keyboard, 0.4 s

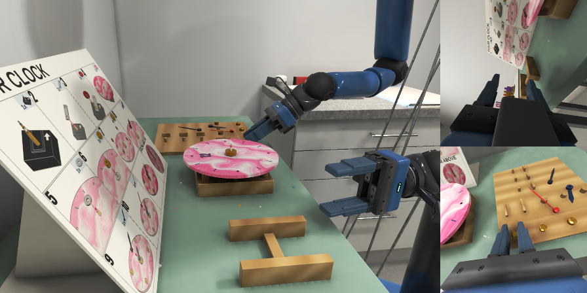R 85 277 795, -79 62 -4, -5 0 100, 20. L 182 237 430, -94 0 -33, 0 100 0, 60. Base. Camera 1157, 0 36 93, 100 -1 0

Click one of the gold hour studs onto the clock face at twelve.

R> x20
